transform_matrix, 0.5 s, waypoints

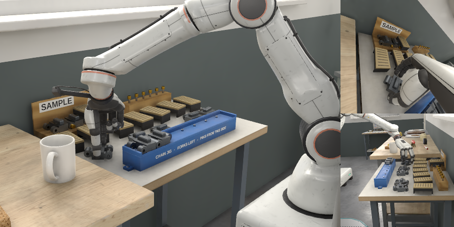R 664 210 32, 0 0 -100, 72 -69 0, 70, tips 21 21 176, 34 112 178, 9 112 177, -14 57 94, -30 56 85. Base. Camera -289 966 538, 63 -71 -32, -75 -67 2
matrix: 0.690 0.724 0.002 0.664 0.724 -0.690 0.000 0.210 0.001 0.001 -1.000 0.032; gripper: 0.070; thumb: 0.021 0.021 0.176; index: 0.034 0.112 0.178; middle: 0.009 0.112 0.177; ring: -0.014 0.057 0.094; little: -0.030 0.056 0.085
base: 0.000 0.000 0.000

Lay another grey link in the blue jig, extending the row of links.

matrix: 0.690 0.724 0.002 0.663 0.724 -0.690 0.000 0.209 0.001 0.001 -1.000 0.033; gripper: 0.054; thumb: 0.021 0.029 0.176; index: 0.034 0.104 0.178; middle: 0.009 0.104 0.177; ring: -0.015 0.057 0.093; little: -0.030 0.055 0.084
